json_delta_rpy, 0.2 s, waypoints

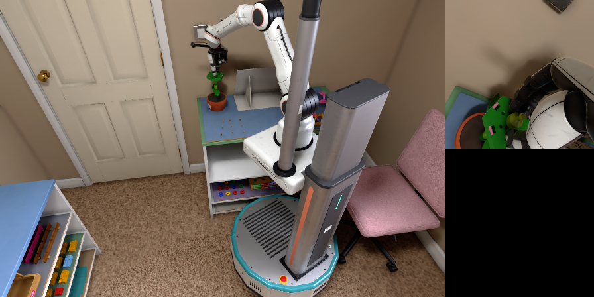R 761 -18 1017, -2 0 -100, 81 -59 -1, 28, tips 21 41 176, 34 91 178, 9 91 178, -14 57 93, -31 55 85. Base. Camera -574 730 1766, 64 -37 -67, -53 -85 -4

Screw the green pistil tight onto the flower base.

{"arm": {"position": {"x": -0.3, "y": -0.7, "z": 1.0}, "rotation": {"roll": 0.5, "pitch": -0.6, "yaw": 14.2}, "thumb": {"thumb_x": 0.2, "thumb_y": -0.7, "thumb_z": 0.0}, "middle": {"middle_x": 0.0, "middle_y": -0.6, "middle_z": 0.0}, "ring": {"ring_x": -0.1, "ring_y": -0.5, "ring_z": -0.4}, "little": {"little_x": 0.5, "little_y": 0.3, "little_z": -0.2}}, "base": {"forward": 0.1, "left": 0.0, "turn_left": 0.0}}
